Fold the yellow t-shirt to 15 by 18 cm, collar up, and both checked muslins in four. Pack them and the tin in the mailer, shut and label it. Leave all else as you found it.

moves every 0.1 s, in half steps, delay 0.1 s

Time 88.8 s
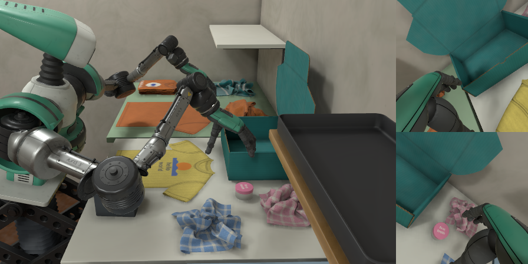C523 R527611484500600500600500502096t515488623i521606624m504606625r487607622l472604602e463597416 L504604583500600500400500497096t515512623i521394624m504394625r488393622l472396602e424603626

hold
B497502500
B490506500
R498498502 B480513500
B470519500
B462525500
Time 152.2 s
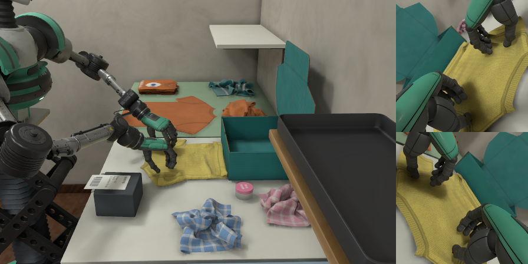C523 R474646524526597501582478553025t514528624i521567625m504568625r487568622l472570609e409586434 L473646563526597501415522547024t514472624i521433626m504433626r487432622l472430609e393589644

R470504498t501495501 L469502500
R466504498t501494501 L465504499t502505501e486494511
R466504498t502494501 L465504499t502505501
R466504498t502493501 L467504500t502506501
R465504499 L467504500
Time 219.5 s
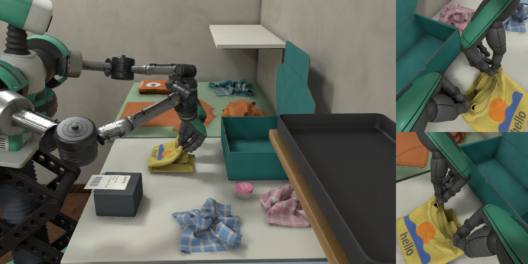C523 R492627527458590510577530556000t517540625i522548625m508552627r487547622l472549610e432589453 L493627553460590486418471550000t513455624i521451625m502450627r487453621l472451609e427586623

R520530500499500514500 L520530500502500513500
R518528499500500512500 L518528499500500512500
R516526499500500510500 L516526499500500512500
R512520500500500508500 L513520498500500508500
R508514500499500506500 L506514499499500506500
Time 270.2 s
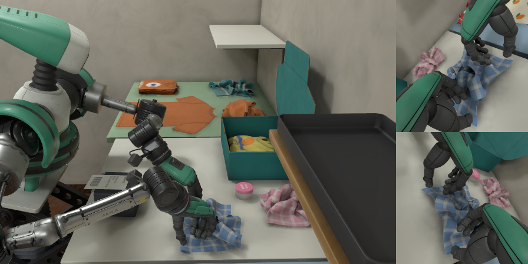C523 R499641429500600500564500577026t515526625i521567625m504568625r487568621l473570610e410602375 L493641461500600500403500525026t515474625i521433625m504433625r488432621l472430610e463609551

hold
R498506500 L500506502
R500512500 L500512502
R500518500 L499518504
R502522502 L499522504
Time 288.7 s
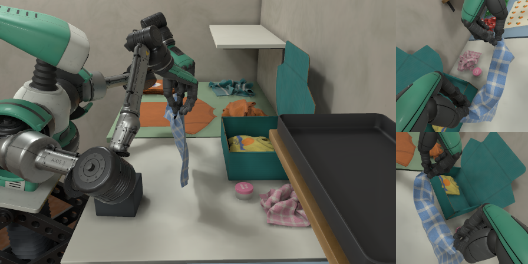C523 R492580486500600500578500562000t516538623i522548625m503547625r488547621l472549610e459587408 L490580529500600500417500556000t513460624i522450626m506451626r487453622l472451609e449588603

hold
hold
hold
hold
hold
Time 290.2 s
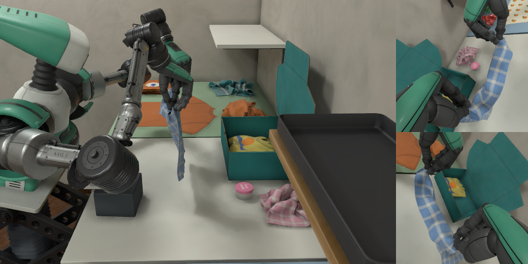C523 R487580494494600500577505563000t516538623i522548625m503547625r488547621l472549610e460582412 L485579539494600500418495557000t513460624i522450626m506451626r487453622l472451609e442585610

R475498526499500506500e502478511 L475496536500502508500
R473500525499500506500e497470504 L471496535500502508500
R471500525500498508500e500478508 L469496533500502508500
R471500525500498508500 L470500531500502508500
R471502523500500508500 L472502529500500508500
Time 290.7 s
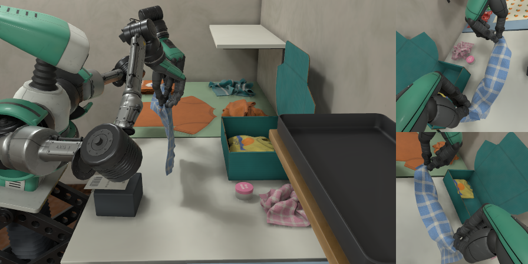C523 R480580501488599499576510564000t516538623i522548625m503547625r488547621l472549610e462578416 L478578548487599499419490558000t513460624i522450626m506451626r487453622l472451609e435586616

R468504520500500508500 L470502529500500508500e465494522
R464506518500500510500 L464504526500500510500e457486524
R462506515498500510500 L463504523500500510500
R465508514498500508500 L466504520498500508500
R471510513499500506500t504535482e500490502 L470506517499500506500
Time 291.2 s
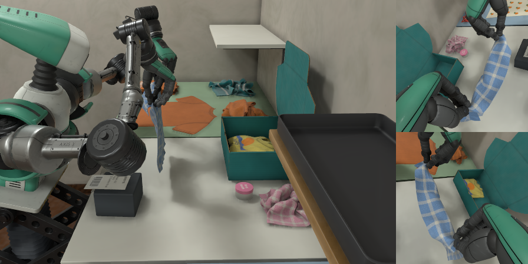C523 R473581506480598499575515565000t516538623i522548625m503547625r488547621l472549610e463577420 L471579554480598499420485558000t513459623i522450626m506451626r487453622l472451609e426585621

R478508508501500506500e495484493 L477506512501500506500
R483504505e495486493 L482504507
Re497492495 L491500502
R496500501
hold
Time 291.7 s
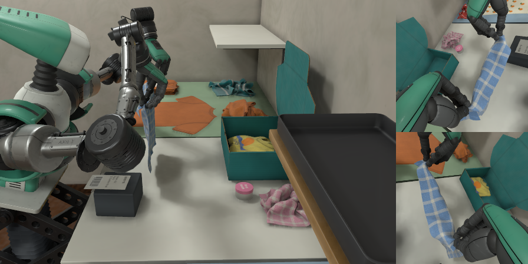C523 R466583508476597499574519565000t516539623i522549625m503547625r488547621l472549610e463574419 L464580558476597499421481559000t513459623i522450626m506451626r487453622l472451609e421585623

L500500500
hold
hold
hold
hold
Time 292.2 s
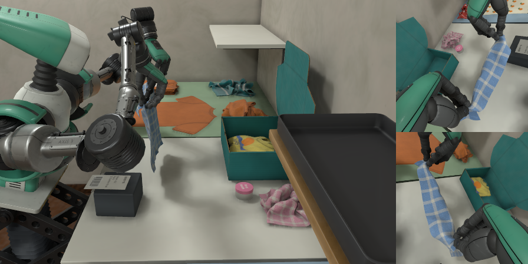C523 R466583508476597499574519565000t516539623i522549625m503547625r488547621l472549610e463574419 L464580558476597499421481559000t513459623i522450626m506451626r487453622l472451609e421585623

hold
hold
hold
hold
hold
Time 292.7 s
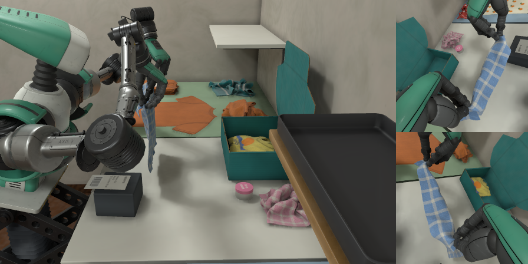C523 R466583508476597499574519565000t516539623i522549625m503547625r488547621l472549610e463574419 L464580558476597499421481559000t513459623i522450626m506451626r487453622l472451609e421585623

hold
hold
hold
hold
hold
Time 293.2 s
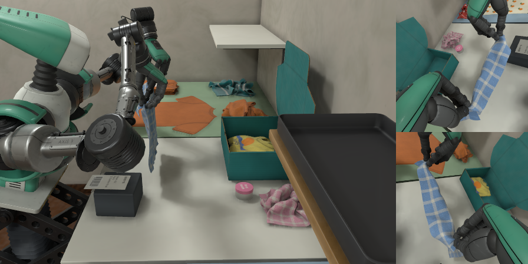C523 R466583508476597499574519565000t516539623i522549625m503547625r488547621l472549610e463574419 L464580558476597499421481559000t513459623i522450626m506451626r487453622l472451609e421585623

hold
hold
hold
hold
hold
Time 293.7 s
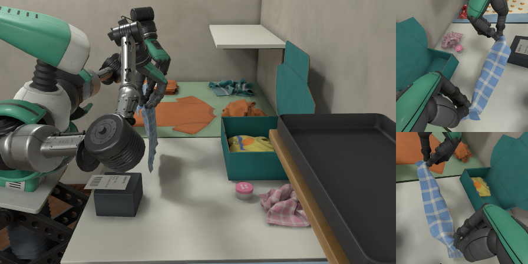C523 R466583508476597499574519565000t516539623i522549625m503547625r488547621l472549610e463574419 L464580558476597499421481559000t513459623i522450626m506451626r487453622l472451609e421585623

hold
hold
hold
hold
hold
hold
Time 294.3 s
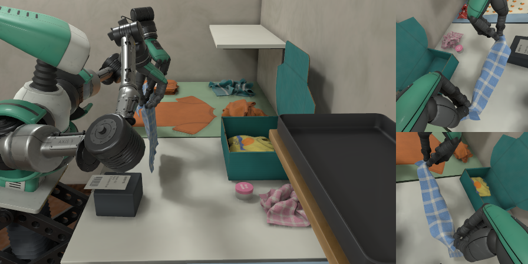C523 R466583508476597499574519565000t516539623i522549625m503547625r488547621l472549610e463574419 L464580558476597499421481559000t513459623i522450626m506451626r487453622l472451609e421585623

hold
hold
R500508500 L500504502
R500518502 L500510502
R500530502 L500518502
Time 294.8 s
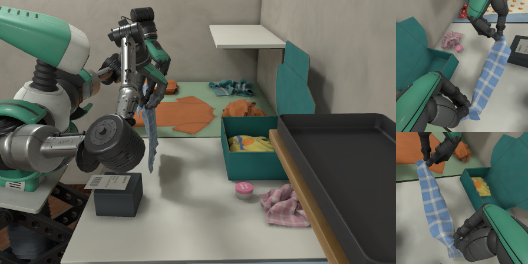C523 R466584508476597499574519565000t516539623i522549625m503547625r488547621l472549610e463575419 L464581558476597499421481558000t513459623i522450626m506451626r487453622l472451609e421585624

R499536504 L500522502
R501540504 L499526504
R503540505 L501528504
R509538506 L507530505
R515532507500500498500 L515528505498500498500
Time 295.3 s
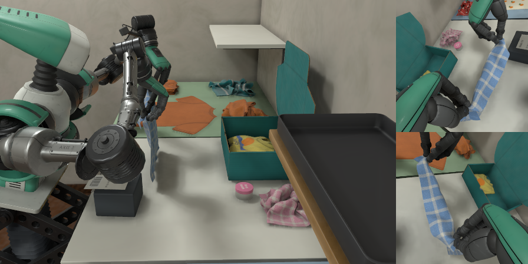C523 R466593509476597499574519565000t516539623i522549625m503547625r488547621l472549610e463580418 L464586559476597499421481559000t513459623i522450626m506451626r487453622l472451609e416587626

R523528506 L526524505
R529522506501500496500 L531522506501500496500
R534518504501500496500 L534520504501500496500
R534518504499500496500 L534520504
R534520504501500496500 L534520502501500496500
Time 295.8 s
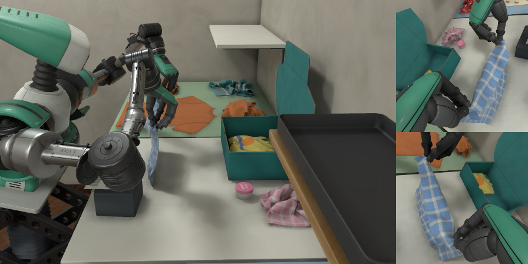C523 R473600511478597499574517565000t516539623i522549625m503547625r488547621l472549610e463584418 L471593560478598499421483559000t513459623i522450626m506451626r487453622l472451609e414588626

R534522502501500496500 L532520502501500494500
R535522501501500496500 L533520500
R532520502501500496500 L533522500499500496500
R532520502501500494500 L533522500499500496500e504504499
R532522502 L534522502499500494500e505502497
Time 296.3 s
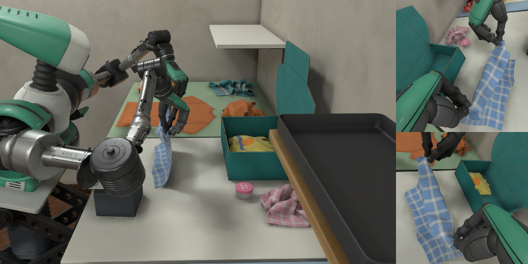C523 R483606512481598499575515565000t516539623i522549625m503547625r488547621l472549610e463587418 L481600561481598499420486559000t513459623i522450626m506451626r487453622l472451609e417591625

R533522500501502496500 L532520502
R533520500501502496500 L533520500501500496500
R532522502501500496500 L533522500501498496500
R534522502499500496500 L533522500501498494500
R532522502499500494500 L533522500
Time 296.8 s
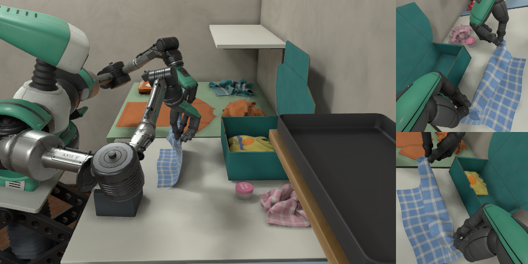C523 R492612512485599499575512565000t516539623i522549625m503547625r488547621l472549610e463590418 L490605561485599499420488558000t513459623i522450626m506451626r487453622l472451609e420593624

R532520502 L533520500499500496500
R533520500501500496500 L533520500499500496500
R535522501501500496500 L534522502501500494500
R533522500501500496500e500504500 L533522500
R532522502501500496500 L532522502501500496500
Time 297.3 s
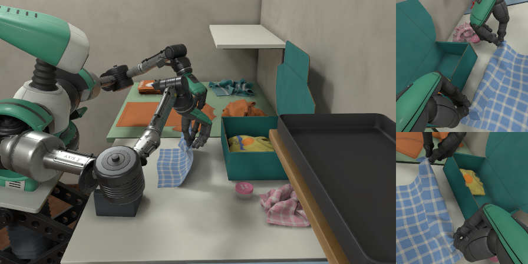C523 R501618512488599499575510565000t516539623i522549625m503547625r488547621l472549610e463593419 L499611562488599500419491558000t513459623i522450626m506451626r487453622l472451609e423595622

R532520502501500494500 L533522500499500496500
R532522502 L533522500499500496500
R530520502501500496500 L530520502501500496500
R526518501 L526516501501500496500
R520512502501502496500 L520512502
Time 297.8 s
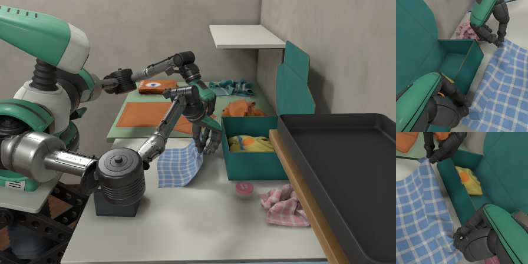C523 R509624513491600499576507565000t516539623i522549625m503547625r488547621l472549610e464594420 L507617562491600499419493558000t513459623i522450626m506451626r487453622l472451609e427598620

R514508501 L515510499
R508504500500500498500 L508504500500500498500
hold
hold
hold
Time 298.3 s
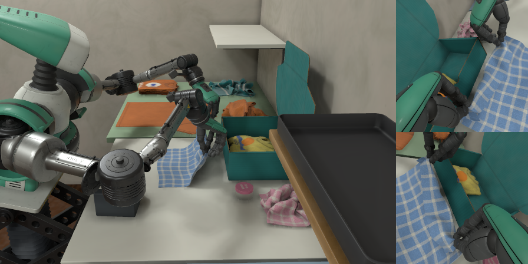C523 R512626513493600499576506565000t516539623i522549625m503547625r488547621l472549610e464595421 L510619562493600500419494559000t513459623i522450626m506450626r487453622l472451609e429600619

Lt507472483
hold
hold
L498498500t506477488i498511494m499509494r500496500l501496500
hold
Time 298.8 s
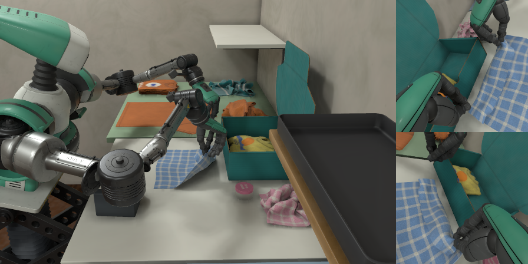C523 R512626513493600500576506565000t516539623i522549625m503547625r488547621l472549610e464595421 L510619562493600500419494559000t512453621i521456624m506449627r487453622l472451609e429599619

Lt507477487
Lt506479489i497511494l500499500
Lt504488493i498506497m500507496
L500500500t503492496i499504498m499506497
L500506500498496498500t502500498i500498500m499500498r500495500l499495501
L500514502499492496500t501514502i501486503m499487502r500489500l499492501
L499524504499488494500t501524503i501479503m500486501r500486500l499486500
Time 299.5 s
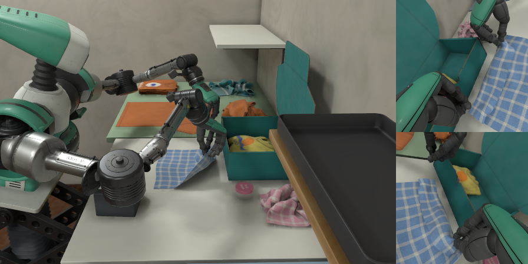C523 R512626513493600500576506565000t516539623i522549625m503547625r488547621l472549610e464595421 L510619562493600499419495558000t512452620i523454624m503448626r487448622l473447609e428600619

L500530502498486491500t501524504i502480503m500485501l500486499
L499534504498484491500i500486500m501491499r500490500
L497534504498484491500i499494499l501494500e471496515
L498534502498486491500t501501500i498497499
L500532502498486489500
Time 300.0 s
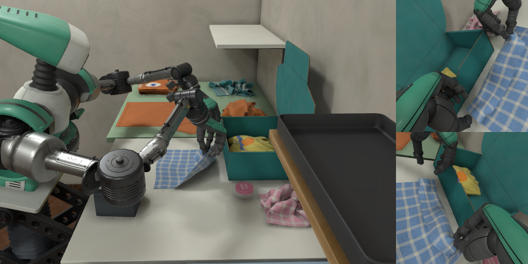C523 R512626513493600500576506565000t516539623i522549625m503547625r488547621l472549610e464595421 L510627563500600497412501547031t513476624i523431626m504430626r487431622l472430609e422600622

L500532502498484491500i499500500
L498532502498484491500
L498534500497488493500t501500501i499501500m500501500
L498534500499492496500
L498534500
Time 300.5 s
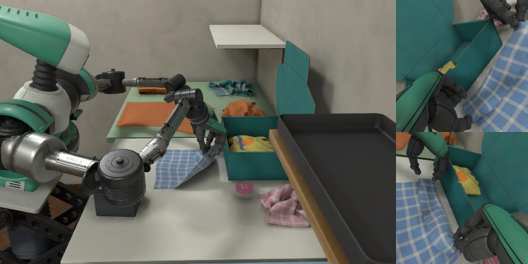C523 R512626513493600500576506565000t516539623i522549625m503547625r488547621l472549610e464596421 L510636563509600496407509535031t514476624i522430626m504430626r487430622l473428609e416600624

L500532500
L500530500
L500528500
L500520500
L500514500
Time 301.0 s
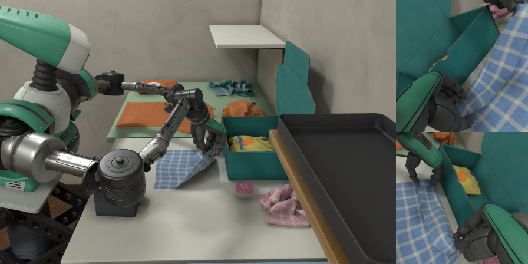C523 R512626513493600500576506565000t516539623i522549625m503547625r488547621l472549610e464596421 L510644563509599496406510534030t515476625i521431626m504431626r487430622l473429609e415602624

hold
hold
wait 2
Lt500494500i500507500m500506500r500505500l500505500
L500500500
Li500507500m500506500r500505500l500505500
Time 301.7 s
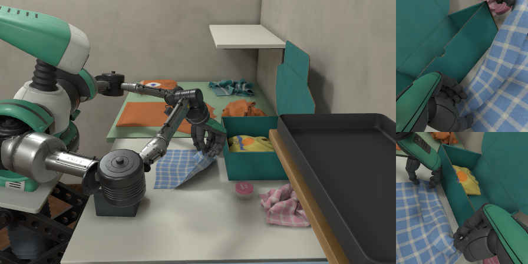C523 R512626513493600500576506565000t516539623i522549625m503547625r488547621l472549610e464596421 L510646563509599496406510534028t515475625i521432626m504432626r487431622l473429609e415603624

Lt500495499i500507499m500506499r500505500l500505500
Lt500495500i500507500m500506500r500505500l500505500
Li500506500m500506500r500505500l500506500
Lt500497500i500506500m500505500r500505500l500506500
Lt500495500i500507499m500506499r500505500l500506500
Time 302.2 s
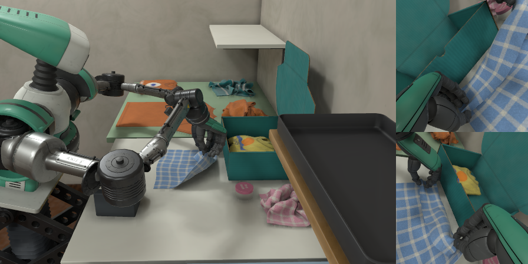C523 R512626513493600500576506565000t516539623i522549625m503547625r488547621l472549610e464596421 L510646563509599496406510534009t515467624i521443626m504442626r487439622l472438609e415603624

Lt500495500i500507499m500506499r500505500l500506500
Lt500495500i500506499m500505500r500506500l500506500
Lt500495500i500505499m500505500r500506500l500506500
Lt500493499m500505500r500506500l500506500
Lt500492500r500506500
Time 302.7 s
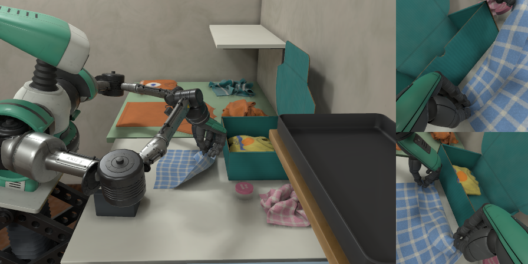C523 R512626513493600500576506565000t516539623i522549625m503547625r488547621l472549610e464596421 L510646563509599496406510534000t515463625i522449626m504450625r487447622l472447610e415603624

Lt501489497i499507498m500502499
Lt502474489i497515493m501506496
Lt505461479i496522489m502511494
Lt505458476i494523488m502512494
Li492521489
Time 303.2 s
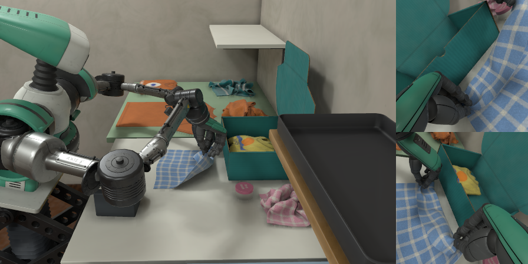C523 R512626513493600500576506565000t516539623i522549625m503547625r488547621l472549610e464596421 L510646563509599496406510534000t516460625i526451625m503453625r487453622l472451610e415603624

Li494523488m503509495
L500502500
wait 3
L502502500
hold
hold
